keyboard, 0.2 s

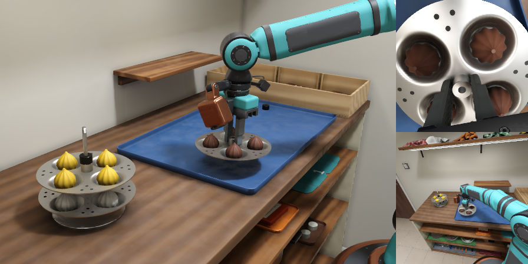R 104 413 1050, 0 100 0, 68 0 -73, 24. Camera 492, 1 35 94, 100 -3 0

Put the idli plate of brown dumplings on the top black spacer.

> a13 r12 s10 e6 x10
